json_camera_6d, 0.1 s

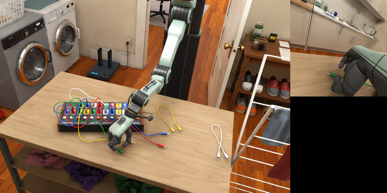R -122 254 1258, -7 90 43, -77 22 -59, 13, tips 23 34 129, 23 79 131, 8 53 90, -13 49 80. Base. Camera 993, 6 -79 -60
{"arm": {"position": [-0.122, 0.254, 1.258], "rotation": [0.632, 0.368, -0.682, -0.772, 0.224, -0.595], "gripper": 0.013, "thumb": [0.023, 0.034, 0.129], "index": [0.023, 0.079, 0.131], "middle": [0.008, 0.053, 0.090], "ring": [-0.013, 0.049, 0.080]}, "base": [0.000, 0.000, 0.000]}

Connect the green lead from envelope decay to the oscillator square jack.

{"arm": {"position": [-0.130, 0.234, 1.273], "rotation": [0.727, 0.329, -0.602, -0.685, 0.291, -0.668], "gripper": 0.013, "thumb": [0.022, 0.033, 0.129], "index": [0.023, 0.079, 0.131], "middle": [0.008, 0.053, 0.090], "ring": [-0.013, 0.049, 0.080]}, "base": [0.000, 0.000, 0.000]}
